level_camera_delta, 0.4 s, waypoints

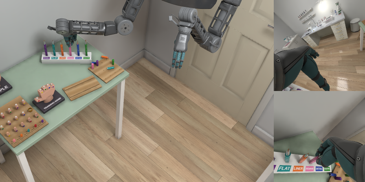R -316 1412 1560, -4 99 -10, 33 11 94, 5, tips 12 37 124, 24 56 125, 6 58 125, -10 43 56. L 282 1164 1227, 0 100 0, 19 0 98, 96, tips 15 12 123, 21 -106 124, 4 -106 125, -13 -107 122. Base. Camera 2301, 5 76 65, 100 -7 0

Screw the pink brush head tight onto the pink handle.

R499500500500471500506t500496500i500503500m500503500r500499501 L500500500 B500500500
